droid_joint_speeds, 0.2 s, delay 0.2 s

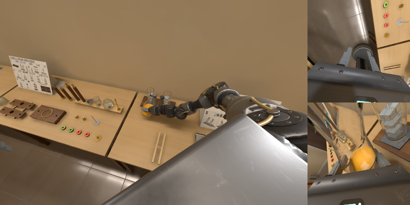R joints 48 43 -109 78 30 -9 -75, 600 -255 116, 77 46 -44, 23 -84 -49, 79. L joints 113 50 -120 103 -75 12 -24, 505 394 383, 0 0 -100, 26 -96 0, 42. Torso joints 925. Base. Head -30 51. Camera 117 -38 835, 54 -31 -78, -50 -87 0

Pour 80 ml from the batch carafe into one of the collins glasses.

[-0.06, 0.16, 0.00, -0.13, 0.20, 0.57, 0.68, 0.37, -0.01, 0.00, 0.00, 0.00, 0.01, -0.01, 0.00, 0.62, 0.004, 0.000, 0.000, 0.00, 0.00, 0.00]
